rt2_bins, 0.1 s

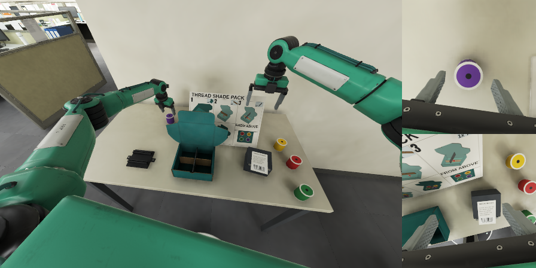R 685 -118 313, 0 0 -100, 0 -100 0, 110. L 798 414 92, 20 -3 -98, -14 -99 0, 78. Base. Head 14 46. Camera 135 21 649, 67 17 -72, 24 -97 0

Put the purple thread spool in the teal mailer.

0 128 128 128 128 128 128 0 128 128 125 128 128 128 74 128 128 128 128 128
